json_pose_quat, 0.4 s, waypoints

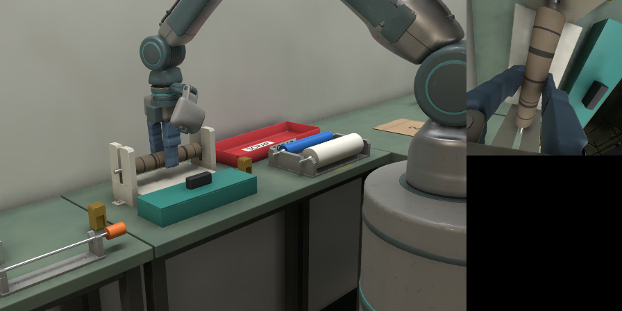R 624 157 72, 0 0 -100, -100 1 0, 34. Base. Camera -365 861 454, 71 -64 -30, -68 -73 -3
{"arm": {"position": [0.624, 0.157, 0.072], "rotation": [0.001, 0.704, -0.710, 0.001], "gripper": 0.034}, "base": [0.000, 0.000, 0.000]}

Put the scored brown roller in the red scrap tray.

{"arm": {"position": [0.624, 0.148, 0.159], "gripper": 0.023}}
